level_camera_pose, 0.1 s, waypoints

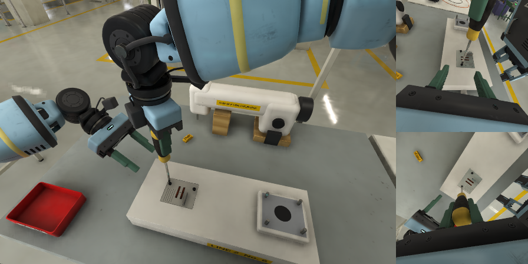R -77 293 262, -1 100 0, 58 1 -82, 29. L -144 388 299, 77 53 -36, -42 -1 -91, 60. Base. Head 6 45. Camera 526, 0 70 71, 100 0 0
R481573316499600500558501418029 L464597325577553464458499409060 B500500500 E500500

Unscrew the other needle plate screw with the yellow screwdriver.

R481575316499600500561501421000
